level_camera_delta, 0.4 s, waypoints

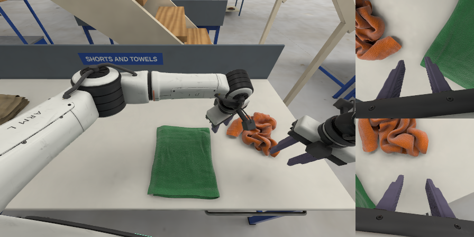R 351 444 224, -6 98 19, 76 17 -62, 50. L 170 454 359, 11 95 28, -84 24 -48, 45. Base. Head 9 49. Camera 1360, 0 75 66, 100 0 0

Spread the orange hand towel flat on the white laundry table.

R541524538491555504497 L500500500 B500500500
